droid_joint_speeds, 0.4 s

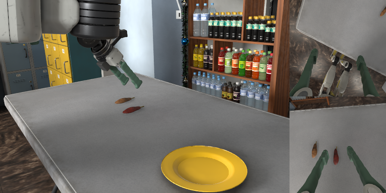R joints 117 17 -85 94 -74 -43 148, 730 -66 866, 64 9 -76, 15 -99 1, 60. L joints 170 40 -110 130 -76 32 -163, 447 252 1019, 0 0 -100, 34 -94 0, 124. Torso joints 319. Camera 221 -931 1123, 52 80 -30, 83 -56 -5

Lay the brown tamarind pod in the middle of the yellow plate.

[-0.18, -0.21, 0.24, -0.31, -0.10, -0.17, -0.13, 0.52, 0.00, 0.00, 0.00, 0.00, 0.00, 0.00, 0.00, 0.00, -0.001]
